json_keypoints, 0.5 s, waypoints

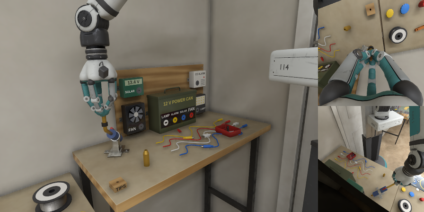R 614 -229 1054, 0 0 -100, 78 -63 0, 2, tips 0 -9 146, 8 -5 149, 8 4 146, -1 9 147, -9 0 146. Camera 529 363 1194, -14 -96 -23, -99 15 -4
{"arm": {"points": [614.3, -228.6, 1174.0, 605.4, -221.8, 1054.0, 622.6, -235.7, 1053.9], "thumb": [0.0, -9.2, 146.4], "index": [8.1, -5.0, 149.0], "middle": [7.9, 4.5, 146.3], "ring": [-1.4, 8.7, 146.7], "little": [-8.9, -0.1, 146.3]}}

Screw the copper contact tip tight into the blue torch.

{"arm": {"points": [614.1, -229.3, 1176.7, 604.7, -222.2, 1056.7, 623.2, -237.0, 1056.7], "thumb": [0.0, -10.8, 146.8], "index": [9.9, -5.2, 148.4], "middle": [8.8, 5.5, 146.6], "ring": [-2.2, 8.0, 146.1], "little": [-9.7, -0.8, 146.4]}}
